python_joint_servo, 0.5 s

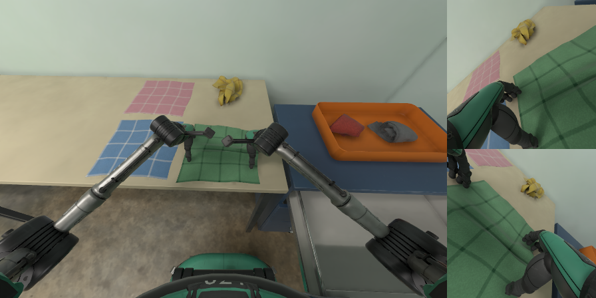R joints 30 29 -43 112 11 -82 47, 491 -96 793, -1 -1 -100, 100 1 -1, 96, tips 15 -5 124, 21 107 123, 5 106 123, -13 98 122, -27 96 106. L joints 31 30 -39 107 13 -78 43, 522 125 793, 0 0 -100, -100 0 0, 95, tips 15 7 124, 21 -103 124, 3 -101 124, -13 -98 122, -28 -98 106. Torso joints 240. Base. Head 0 45. Camera 134 0 1284, 61 0 -79, 0 -100 0
right.servo_j([0.520, 0.504, -0.747, 1.953, 0.185, -1.428, 0.821])
right.gripper.move(0.096)
right.move_thumb(0.015, -0.005, 0.124)
right.move_index(0.021, 0.107, 0.123)
right.move_middle(0.005, 0.106, 0.123)
right.move_ring(-0.013, 0.098, 0.122)
right.move_little(-0.027, 0.096, 0.106)
left.servo_j([0.539, 0.522, -0.684, 1.873, 0.233, -1.354, 0.759])
left.gripper.move(0.095)
left.move_thumb(0.015, 0.007, 0.124)
left.move_index(0.021, -0.103, 0.124)
left.move_middle(0.003, -0.101, 0.124)
left.move_ring(-0.013, -0.098, 0.122)
left.move_little(-0.028, -0.098, 0.106)
torso.move(0.240)
base.move(0.000, 0.000, 0.000)
head.move(0.001, 0.786)

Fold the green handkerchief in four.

right.servo_j([0.532, 0.493, -0.746, 1.915, 0.194, -1.413, 0.810])
right.move_thumb(0.015, -0.012, 0.123)
right.move_index(0.021, 0.105, 0.124)
right.move_middle(0.004, 0.108, 0.125)
right.move_ring(-0.013, 0.107, 0.121)
right.move_little(-0.028, 0.104, 0.102)
left.servo_j([0.544, 0.516, -0.685, 1.851, 0.238, -1.346, 0.752])
left.gripper.move(0.070)
left.move_thumb(0.015, -0.012, 0.126)
left.move_index(0.021, -0.090, 0.127)
left.move_middle(0.004, -0.095, 0.126)
left.move_ring(-0.013, -0.094, 0.122)
left.move_little(-0.028, -0.095, 0.107)
